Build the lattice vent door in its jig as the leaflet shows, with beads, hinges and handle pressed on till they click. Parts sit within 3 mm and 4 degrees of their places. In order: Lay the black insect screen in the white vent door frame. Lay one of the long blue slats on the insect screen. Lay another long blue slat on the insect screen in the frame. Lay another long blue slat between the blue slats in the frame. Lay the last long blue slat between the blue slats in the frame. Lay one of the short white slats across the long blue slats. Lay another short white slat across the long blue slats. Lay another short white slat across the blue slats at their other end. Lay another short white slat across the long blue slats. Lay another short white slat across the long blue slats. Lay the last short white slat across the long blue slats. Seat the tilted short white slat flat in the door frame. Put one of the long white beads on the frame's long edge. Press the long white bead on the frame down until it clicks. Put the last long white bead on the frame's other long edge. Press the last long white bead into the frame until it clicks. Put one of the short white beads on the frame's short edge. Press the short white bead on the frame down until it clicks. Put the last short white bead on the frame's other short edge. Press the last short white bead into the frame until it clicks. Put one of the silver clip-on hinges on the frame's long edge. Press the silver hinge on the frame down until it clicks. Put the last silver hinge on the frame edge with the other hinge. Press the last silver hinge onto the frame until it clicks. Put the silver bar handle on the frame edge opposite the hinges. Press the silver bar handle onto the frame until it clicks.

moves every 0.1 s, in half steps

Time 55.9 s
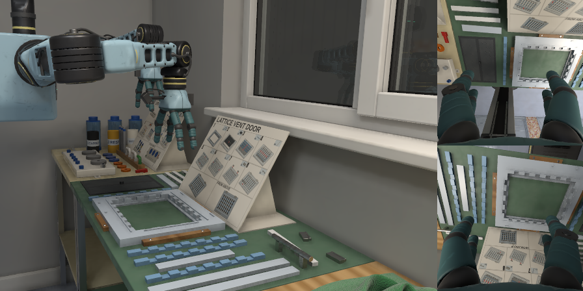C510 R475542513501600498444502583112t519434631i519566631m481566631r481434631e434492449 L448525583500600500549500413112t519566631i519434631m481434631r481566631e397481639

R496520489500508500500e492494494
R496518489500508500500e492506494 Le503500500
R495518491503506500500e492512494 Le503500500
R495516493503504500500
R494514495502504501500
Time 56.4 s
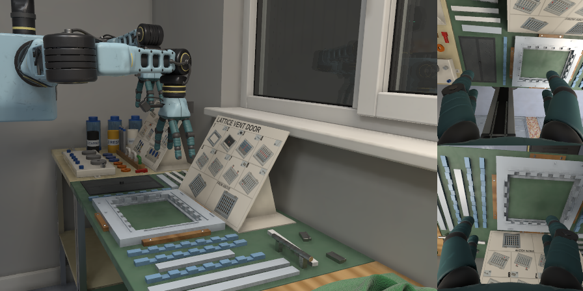C510 R475547510501600500449501586112t519434631i519566631m481566631r481434631e432492447 L448525583500600500549500413112t519566631i519434631m481434631r481566631e397481639

R493512496
R494508498500504500500
hold
hold
hold
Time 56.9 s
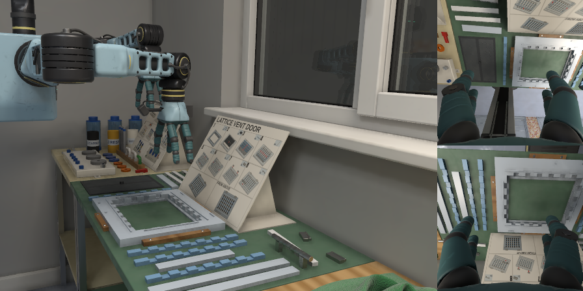C510 R475549509500600500451500587112t519434631i519566631m481566631r481434631e431492446 L448525583500600500549500413112t519566631i519434631m481434631r481566631e397481639

hold
hold
R496498502
hold
hold
R496498502
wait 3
B500496500
B501488499
B502478498
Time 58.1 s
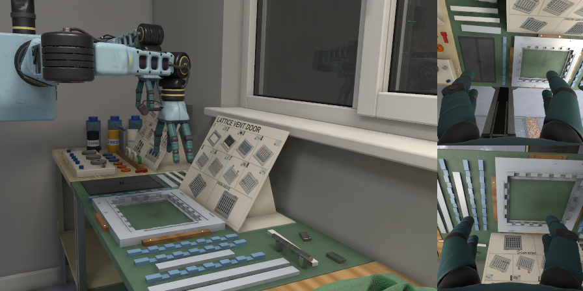C510 R475548509500600499451501587112t519434631i519566631m481566631r481434631e432492445 L449525582500600500549500413112t519566631i519434631m481434631r481566631e399481637

R501502493502500501500 B503468496
B504460496
B505453495
B505449495
B505446494
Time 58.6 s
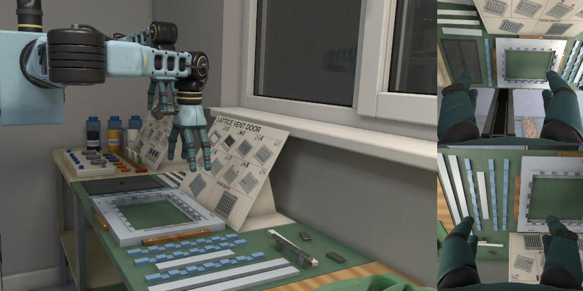C510 R488549487500600500452500588112t519434631i519566631m481566631r481434631e443492425 L463525561500600500548500412112t519566631i519434631m481434631r481566631e413481618

B505444494
B505444494
B505447495
B504452495
B504459496
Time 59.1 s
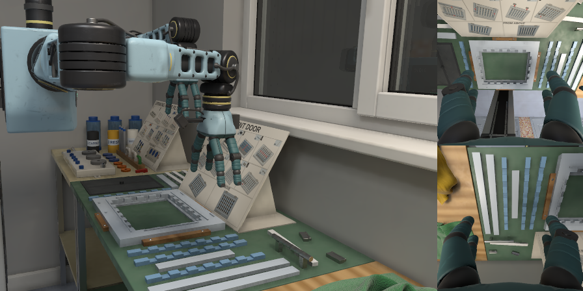C510 R502549462500600500454500589112t519434631i519566631m481566631r481434631e457492399 L479525536500600500546500411112t519566631i519434631m481434631r481566631e431481593

B503466497
B502475497
B501484498
hold
R496496505
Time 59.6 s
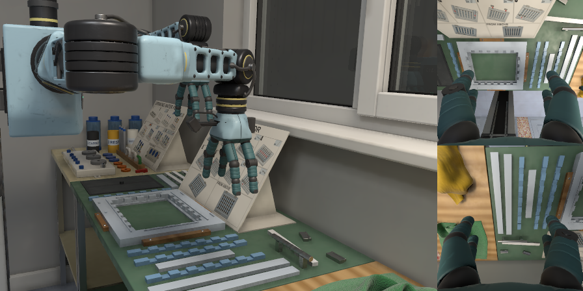C510 R509549448500600500455500589112t519434631i519566631m481566631r481434631e463492388 L486525523500600500545500411112t519566631i519434631m481434631r481566631e438481582

hold
hold
hold
hold
hold
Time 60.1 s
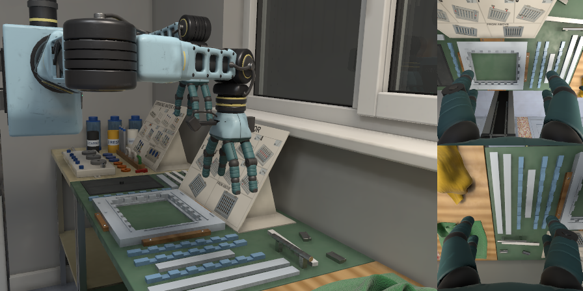C510 R509549449500600500455500589112t519434631i519566631m481566631r481434631e463492388 L486525523500600500545500411112t519566631i519434631m481434631r481566631e438481582

hold
R496500502 L495500503t500499500i500501500m500501500r500499500
R496516502 L488506511500494500500t500488500i500512500m500512500r500488500
R496538499 L481516523500488500500
R494570501 L462532549500476500500t500489500i500511500m500511500r500489500
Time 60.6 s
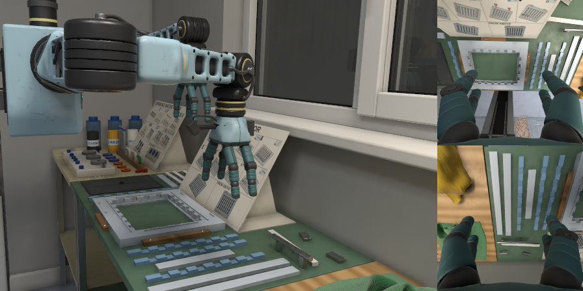C510 R509551449500600500455500589112t519434631i519566631m481566631r481434631e463492388 L485526524500600500547500412104t519559632i519440632m481440632r481560632e437482584

R490588502 L446546572500464500500t500489500i500511500m500511500r500489500
R490580502 L429562592500454500500t500489500i500511500m500511500r500489500
R492556501 L419570604500446500500t500489500i500511500m500511500r500489500
R494528501 L412574609499444502500t500489500i500511500m500511500r500489500
L411574610500442503500t500489500i500511500m500511500r500489500
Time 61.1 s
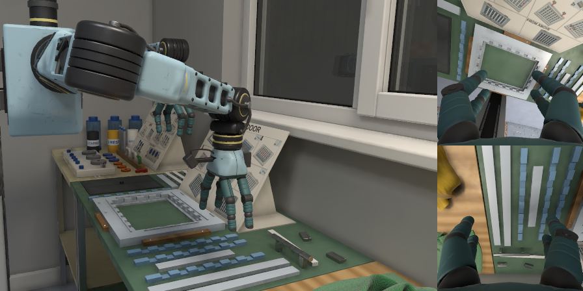C510 R508567449499600500455500589112t519434631i519566631m481566631r481434631e464494389 L472538542501600500572499431071t519543631i519456631m481456631r481544631e422488605

L414576610500442503500t500489500i500511500m500511500r500489500
L414576610500444503500t500488500i500511500m500511500r500489500
L414576610500444503500t500488500i500512500m500512500r500488500
L412576612500442503500t500488500i500512500m500512500r500488500
L414576610502442501500t500494499i500511499m500511499r500489499
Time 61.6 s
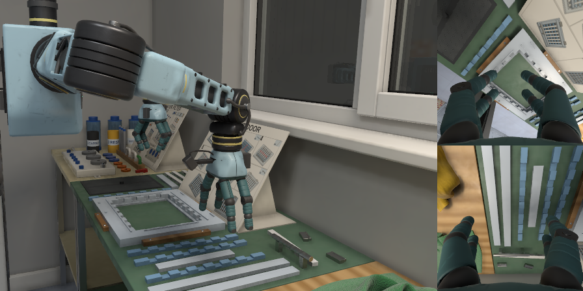C510 R508567449500600500455500589112t519434631i519566631m481566631r481434631e464494389 L451557570501600499596499474034t519523632i519473632m481473632r481527632e393496620

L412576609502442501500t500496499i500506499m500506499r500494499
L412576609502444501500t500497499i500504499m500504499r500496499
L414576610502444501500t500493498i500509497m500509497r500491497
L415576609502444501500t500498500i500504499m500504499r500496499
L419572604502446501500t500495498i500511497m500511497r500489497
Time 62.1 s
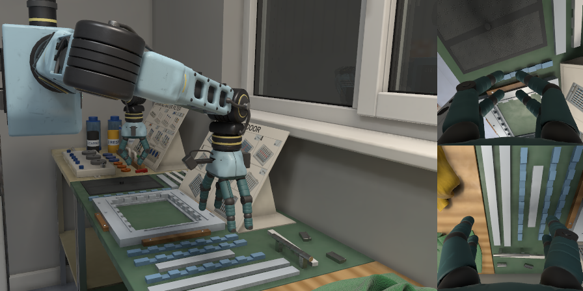C510 R507567449500600500455500589112t519434631i519566631m481566631r481434631e464494389 L432575594501600499598499519016t519515630i519484629m481484629r481516629e362499621

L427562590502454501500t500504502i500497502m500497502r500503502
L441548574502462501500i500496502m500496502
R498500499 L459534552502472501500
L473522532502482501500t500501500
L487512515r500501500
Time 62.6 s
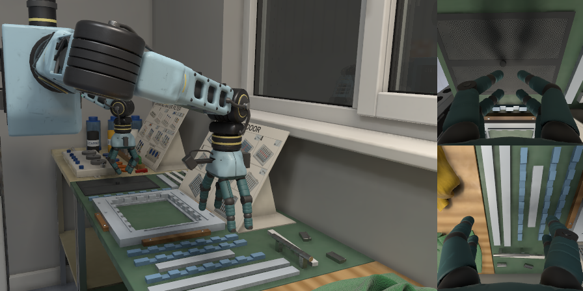C510 R507567449500600500455500589112t519434631i519566631m481566631r481434631e464494389 L419585610500600499589500545021t519519631i519482631m481482631r481519631e351498617

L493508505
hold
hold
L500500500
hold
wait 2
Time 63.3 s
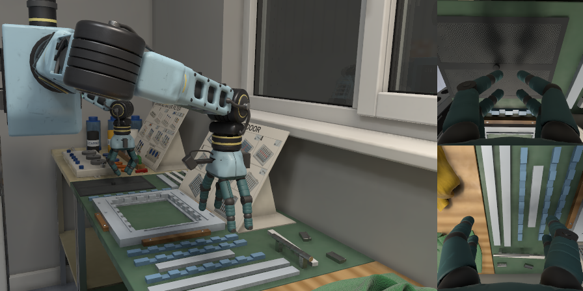C510 R507567449500600500455500589112t519434631i519566631m481566631r481434631e464494389 L419587611500600500589500546021t519519631i519481631m481481631r481519631e351498617

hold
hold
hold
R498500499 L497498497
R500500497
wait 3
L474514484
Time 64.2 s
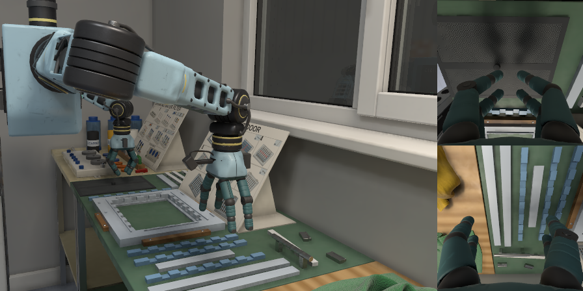C510 R508567449500600500455500589112t519434631i519566631m481566631r481434631e464494389 L419587611500600500589500546021t519519631i519481631m481481631r481519631e350498617

L453530472501500498500
L456542474
L477542486
L493536496
L500528500
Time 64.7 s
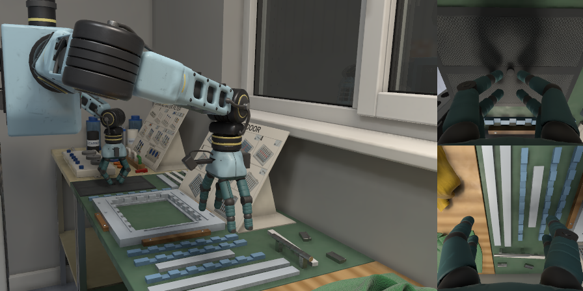C510 R507567449500600500455500589112t519434631i519566631m481566631r481434631e464494389 L412594607500600500589499546021t519519631i519481631m481481631r481519631e349498617

L498516499
hold
hold
hold
hold
Lt500495500i500505500m500505500r500495500
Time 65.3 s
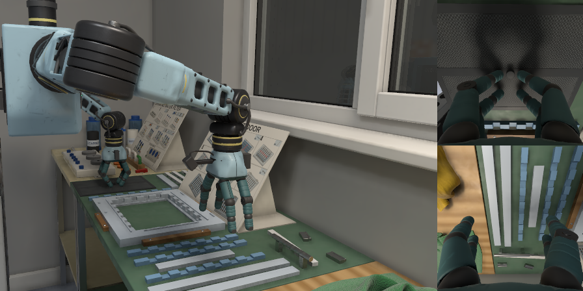C510 R508567449500600500455500589112t519434631i519566631m481566631r481434631e464494389 L412596607500600500589500546021t519519631i519482631m481482631r481519631e350499617

hold
Lt500495500r500495500
Lt500495500i500505500m500505500r500495500
Lt500501500i500505500m500505500r500495500
Lt500501500i500501500m500505500r500495500
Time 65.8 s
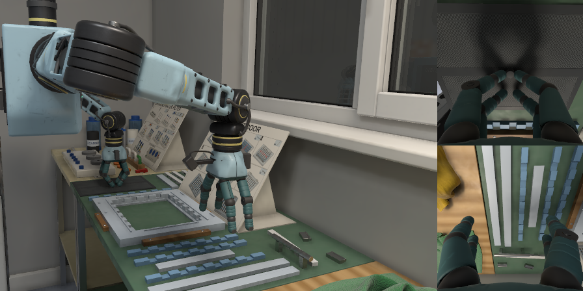C510 R508567449500600500455500589112t519434631i519566631m481566631r481434631e464494389 L412596607500600500589500546011t519514631i519487631m481489631r481512631e350499617

Li500499500m500505500r500495500
Li500499500m500505500r500495500
Lm500505500r500495500
Lt500498499i500502499m500501499r500499499
Lt500495498i500507497m500505497r500495497
hold
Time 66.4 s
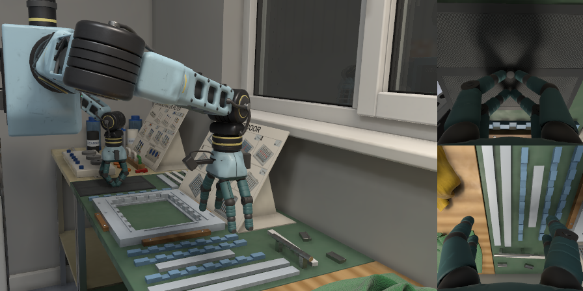C510 R508567449500600500455500589112t519434631i519566631m481566631r481434631e464494389 L412596607500600500589500546011t519514631i519487631m481493630r481507631e350499617

Li500507498
hold
hold
L497486500
L498472499
L506454487500508500500
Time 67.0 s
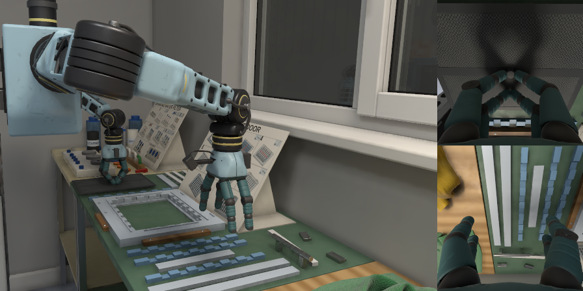C510 R508567449500600500455500589112t519434631i519566631m481566631r481434631e464494389 L412594606500600500589500546010t519514630i519488631m481494630r481507630e349498616

L516446469500518500500
L533454439500538500500
L549470410501554498500
L565484385501570498500e599528531
L573492368501580498500
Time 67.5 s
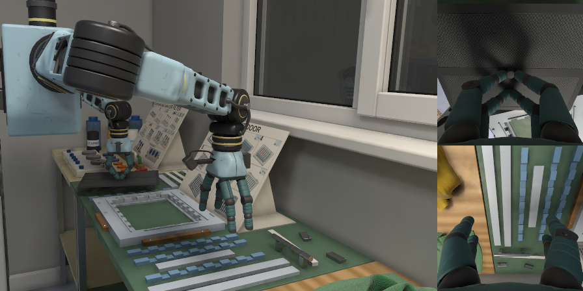C510 R508567449500600500455500589112t519434631i519566631m481566631r481434631e464494389 L423586589501600501599499510010t519514630i519488631m481494630r481507630e356500619

L575494362503584500500
L574496358503586500500
L575496357503586500500
L576496358501586498500e679532454
L575496360500584500500e671522434
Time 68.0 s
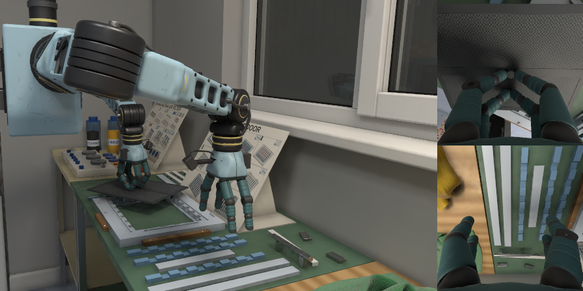C510 R508567449500600500455500589112t519434631i519566631m481566631r481434631e464494389 L441585557502600503583500445010t519514630i519488631m481494630r481507630e396509618

L571496364500580500500e655514420
L562500382500570500500
L551506404501558498500
L535514436501540498500
L523520460498526499500
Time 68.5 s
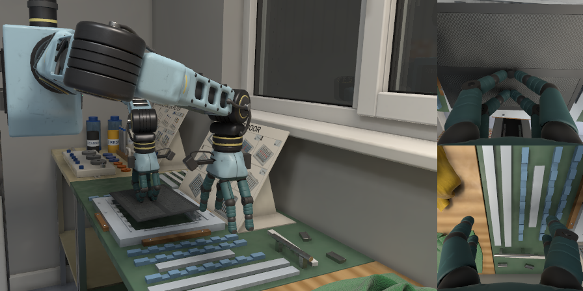C510 R508567449500600500455500589112t519434631i519566631m481566631r481434631e464494389 L453587534502600504549503413010t519514630i519488631m481494630r481507630e423512601

L511518481498512499500
L502512494
hold
L499502502498500499500
hold
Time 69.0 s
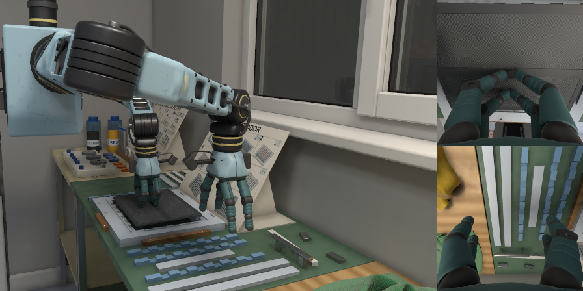C510 R508567449500600500455500589112t519434631i519566631m481566631r481434631e464494389 L455589533503600503546502411010t519514630i519488631m481494630r481507630e425513599

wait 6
L496498502
hold
hold
hold
L499500502
L499504502502500501500
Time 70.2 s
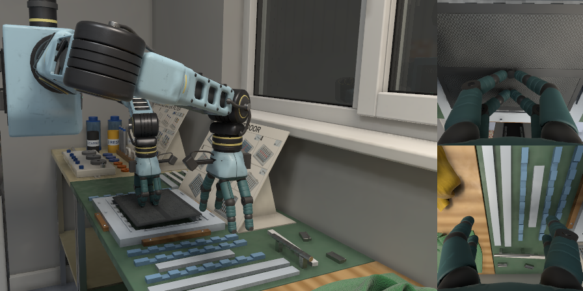C510 R508567449500600500455500589112t519434631i519566631m481566631r481434631e464494389 L454589533503600503546502411010t519514630i519488631m481494630r481507630e425513599

L499510502503500503500
L497510500504500501500
L495508496
L494504492
L495504491499500502500
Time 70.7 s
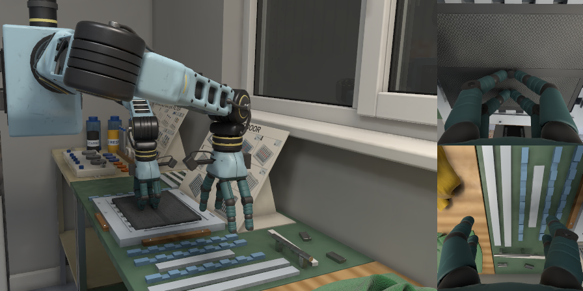C510 R508567449500600500455500589112t519434631i519566631m481566631r481434631e464494389 L454591532502600505546504411010t519514630i519488631m481494630r481507630e426514597

L498506496496500502500
L499510502495500503500
L499512504495500503500t500497500i500506498m500503499
L499512504496500502500t500498500i500505498r500497499
L499512504
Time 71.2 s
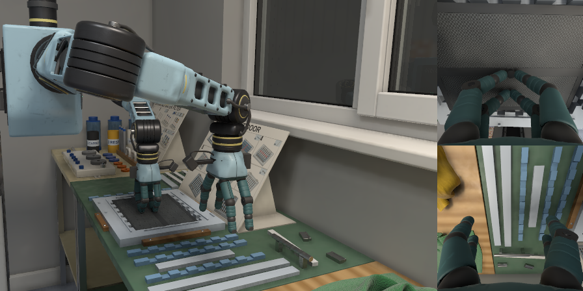C510 R508567449500600500455500589112t519434631i519566631m481566631r481434631e464494389 L454593532499600502546502411010t519514631i519488631m481494630r481507630e425516598

L499510504m500503499
Lt500497499
L499502502
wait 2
Lt500498499i500503499m500502499r500498499
Lt500499500i500501500m500501500r500499500
Lt500502500i500499500m500498500r500502500
Lt500504500i500496500m500496500r500504500
Lt500507500i500493500m500491500r500509500
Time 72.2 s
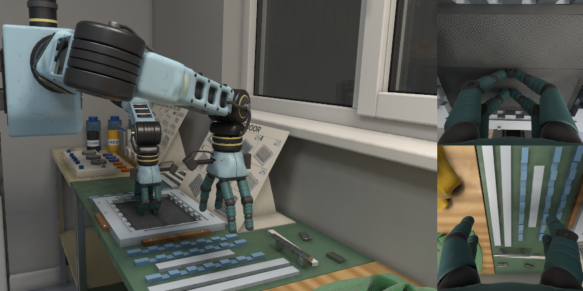C510 R508567449500600500455500589112t519434631i519566631m481566631r481434631e464494389 L454595533500600502546502411012t519515631i519486631m481493631r481508631e425516598

Lt500507500m500490500r500510500
L497500500t500506500i500497500
Lt500504500m500495500
hold
Lr500501501
Lt500502501
Lt500499500i500503499m500502500r500498500
